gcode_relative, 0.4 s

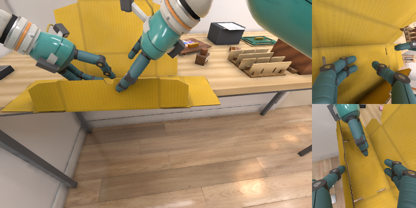R 468 16 871, 34 58 -74, 93 -33 17, 92, tips 0 -53 146, 12 56 147, -12 57 146. L 503 91 832, 25 -62 -75, -28 -78 56, 34, tips 0 27 145, 12 -26 147, -12 -22 145. Base. Head -8 44. Camera 187 -11 1024, 72 -10 -69, -13 -99 0

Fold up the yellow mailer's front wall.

T1 G91 G1 X-23.0 Y7.5 Z-13.8 A3.1 B11.9 C-1.6 S92.9
T1 M100 (thumb) 0.0 -2.5 -0.6
T2 G91 G1 X0.0 Y0.0 Z0.0 A0.0 B0.0 C0.0 S56.5
T2 M100 (middle) 0.0 -0.1 -1.0
